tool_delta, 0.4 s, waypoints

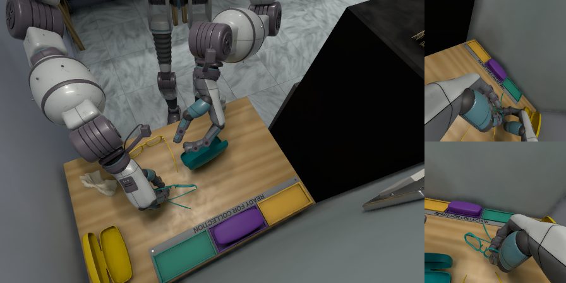R -111 680 161, 29 93 22, 25 15 -96, 0, tips 21 46 152, 33 66 154, 9 65 154. L -38 537 255, -66 45 -60, -72 -61 34, 14, tips 21 -41 153, 33 -76 154, 9 -75 154. Base. Camera 743, 6 90 43, 100 -6 0

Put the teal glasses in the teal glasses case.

R505498485500500500500t502515495i498493497m498493496 Lt500500500i500500500m500500500 B500500500
